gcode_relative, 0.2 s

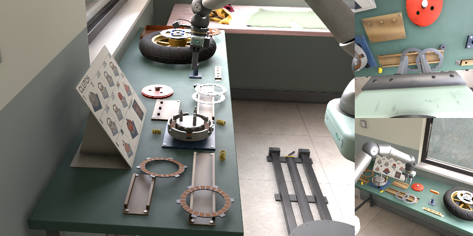R 614 -208 142, 9 4 -100, -4 -100 -4, 31. Base. Camera 586 1379 700, 5 -90 -44, -100 -6 2

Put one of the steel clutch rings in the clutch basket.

G91 G1 X-10.5 Y-7.2 Z2.0 A0.1 B0.5 C-3.0 S25.8
M100 (base) 0.0 -0.4 0.0
